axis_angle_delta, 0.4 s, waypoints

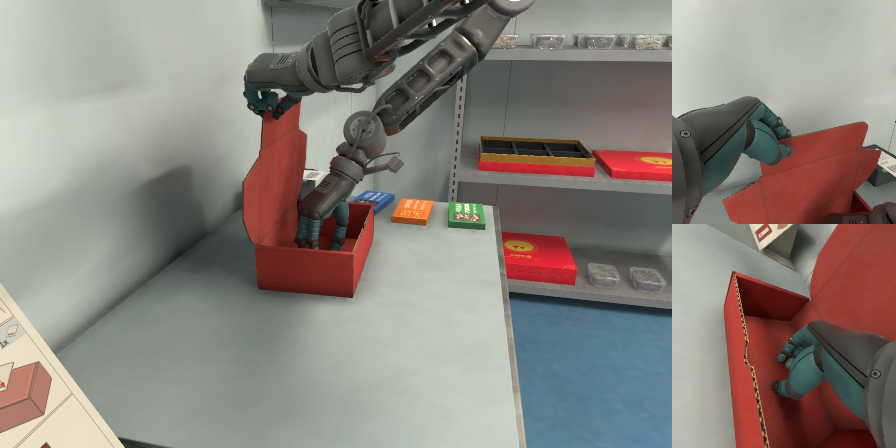R 169 -6 876, 1 0 -100, 60 80 1, 28, tips 15 26 124, 24 69 126, 6 68 126, -10 40 66. L 228 70 1134, 34 -56 -76, -92 -3 -39, 0, tips 17 -42 123, 25 -55 126, 6 -52 124, -10 -40 59. Base. Camera -63 823 1254, 23 -91 -35, -97 -25 0

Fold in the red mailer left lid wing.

right position: -0.6 -0.5 -0.9; rotation: -0.44 -0.18 0.88 0.5; gripper: 3.8; thumb: -0.3 -1.1 0.2; index: 0.0 -0.2 0.0; middle: 0.0 -0.1 0.0; ring: 0.0 0.0 0.0
left position: -1.2 0.0 -1.5; rotation: 0.04 -1.00 -0.02 13.5; thumb: 0.3 -3.5 -2.1; index: -0.6 2.1 -1.1; middle: -0.1 1.8 -1.1; ring: 0.0 -0.1 -0.2
base: 0.0 0.0 0.0
